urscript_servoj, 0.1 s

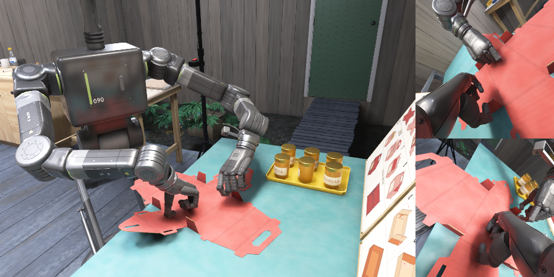R joints 66 10 -68 65 84 -75 -58, 495 35 0, 3 -10 -99, -25 96 -11, 18, tips 17 24 106, 17 70 107, 6 44 75, -10 40 66, -21 39 60. L joints 55 44 -54 84 91 -59 -57, 545 191 30, 19 -6 -98, -23 97 -10, 14, tips 16 -28 104, 17 -70 107, 6 -43 74, -10 -40 66, -21 -39 60. Torso joints 268. Base. Camera 1172 -269 554, -78 48 -40, 54 84 -5
servoj([1.1496, 0.1715, -1.1899, 1.1429, 1.4655, -1.3051, -1.0093]) # right
rq_move(206) # right
set_thumb([0.017, 0.024, 0.106]) # right
set_index([0.017, 0.070, 0.107]) # right
set_middle([0.006, 0.044, 0.075]) # right
set_ring([-0.010, 0.040, 0.066]) # right
set_little([-0.021, 0.039, 0.060]) # right
servoj([0.9602, 0.7759, -0.9373, 1.4574, 1.5889, -1.0246, -0.9927]) # left
rq_move(218) # left
set_thumb([0.016, -0.028, 0.104]) # left
set_index([0.017, -0.070, 0.107]) # left
set_middle([0.006, -0.043, 0.074]) # left
set_ring([-0.010, -0.040, 0.066]) # left
set_little([-0.021, -0.039, 0.060]) # left
set_torso([0.268])
set_base([0.000, 0.000, 0.0000])

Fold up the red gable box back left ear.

servoj([1.1439, 0.1630, -1.2075, 1.1293, 1.4468, -1.3002, -1.0057]) # right
rq_move(187) # right
set_thumb([0.017, 0.024, 0.107]) # right
set_index([0.014, 0.085, 0.113]) # right
set_ring([-0.010, 0.040, 0.065]) # right
servoj([0.9598, 0.7480, -0.9459, 1.4426, 1.5703, -1.0122, -0.9850]) # left
rq_move(212) # left
set_thumb([0.017, -0.025, 0.107]) # left
set_index([0.017, -0.071, 0.108]) # left
set_middle([0.007, -0.043, 0.074]) # left
set_ring([-0.010, -0.040, 0.065]) # left
set_little([-0.022, -0.039, 0.060]) # left
set_base([0.000, 0.000, 0.0007])
